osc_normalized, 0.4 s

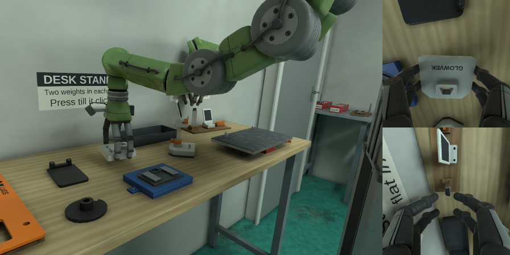R 612 -382 144, 0 0 -100, -92 39 0, 28, tips 18 -22 146, 18 22 147, -18 22 147, -18 -22 147. L 589 136 50, 1 0 -100, 87 -49 0, 97, tips 18 58 147, 18 -56 147, -18 -56 147, -18 58 147. Base. Camera 53 697 318, 44 -86 -24, -88 -47 7

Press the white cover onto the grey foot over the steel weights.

[0.000, 0.000, 0.000, 0.000, 0.000, 0.000, 0.55, 0.000, 0.000, 0.000, 0.000, 0.000, 0.000, 0.000, 0.000, 0.000, 0.000, 0.000, 0.000, -0.291, 0.048, 0.121, -0.006, -0.007, 0.763, -0.30, 0.000, 0.000, 0.000, 0.000, 0.000, 0.000, 0.000, 0.000, 0.000, 0.000, 0.000, 0.000, 0.000, 0.000, 0.000]
